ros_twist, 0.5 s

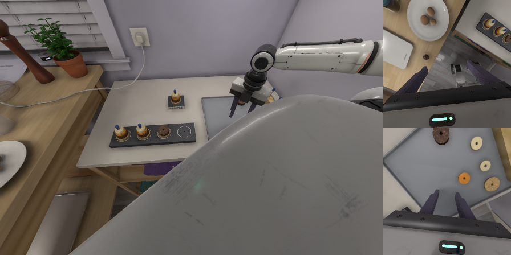R 279 -470 68, 0 1 -100, -98 -22 0, 52. L 428 241 317, 0 0 -100, 0 -100 0, 128. Base. Head -42 53. Camera 125 -50 516, 45 -40 -80, -67 -74 0

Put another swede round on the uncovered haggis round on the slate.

right_twist: {linear: {x: -0.076, y: -0.119, z: -0.037}, angular: {x: 0.00, y: 0.00, z: 0.00}}
right_gripper: {position: 0.052}
left_twist: {linear: {x: 0.000, y: 0.000, z: 0.000}, angular: {x: 0.00, y: 0.00, z: 0.00}}
left_gripper: {position: 0.128}
cmd_vel: {linear: {x: 0.000, y: 0.000}, angular: {z: 0.000}}
head: {pan: 0.00, tilt: 0.00}
